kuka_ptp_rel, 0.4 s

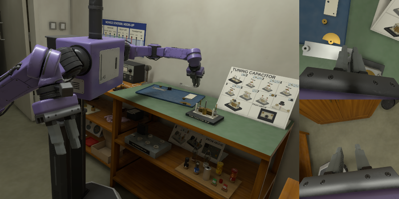R joints -49 47 -100 130 32 123 -29, 303 -551 200, 39 -14 -91, -33 -95 1, 31. L joints 83 72 101 109 12 131 62, 501 437 167, 14 49 -86, 97 -22 4, 13. Torso joints 755. Base. Camera 622 -971 511, -27 91 -32, 95 31 9

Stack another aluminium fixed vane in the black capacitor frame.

R: PTP_REL {A1 0.02, A2 -0.13, A3 -0.12, A4 0.04, A5 -0.03, A6 -0.13, A7 0.01}
L: PTP_REL {A1 0.09, A2 -16.92, A3 1.45, A4 -15.58, A5 -2.26, A6 -1.94, A7 -3.03}
L: GRIP(0.0)
SET_torso({t1 0.9})
